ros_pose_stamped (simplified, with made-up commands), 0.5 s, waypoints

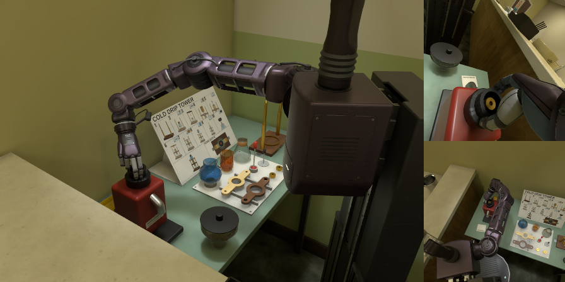R 531 -211 251, 0 0 -100, -38 93 0, 53, tips 12 6 105, 20 72 105, 6 71 105, -8 34 55, -18 33 50. Base. Camera 245 653 860, 6 -86 -50, -100 -6 0
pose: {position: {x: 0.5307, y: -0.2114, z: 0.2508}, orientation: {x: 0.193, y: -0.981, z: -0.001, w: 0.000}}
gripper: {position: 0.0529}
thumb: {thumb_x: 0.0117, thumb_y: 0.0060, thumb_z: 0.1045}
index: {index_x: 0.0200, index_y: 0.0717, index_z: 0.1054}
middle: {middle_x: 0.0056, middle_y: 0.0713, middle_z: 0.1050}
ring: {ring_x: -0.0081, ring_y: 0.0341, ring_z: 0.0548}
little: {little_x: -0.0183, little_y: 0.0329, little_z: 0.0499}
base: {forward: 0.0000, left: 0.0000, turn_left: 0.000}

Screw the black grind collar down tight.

pose: {position: {x: 0.5304, y: -0.2118, z: 0.2512}, orientation: {x: -0.270, y: -0.963, z: 0.000, w: 0.001}}
gripper: {position: 0.0360}
thumb: {thumb_x: 0.0142, thumb_y: 0.0311, thumb_z: 0.1005}
index: {index_x: 0.0187, index_y: 0.0591, index_z: 0.1044}
middle: {middle_x: 0.0049, middle_y: 0.0588, middle_z: 0.1031}
ring: {ring_x: -0.0081, ring_y: 0.0340, ring_z: 0.0508}
little: {little_x: -0.0167, little_y: 0.0329, little_z: 0.0464}
base: {forward: 0.0004, left: -0.0003, turn_left: 0.000}
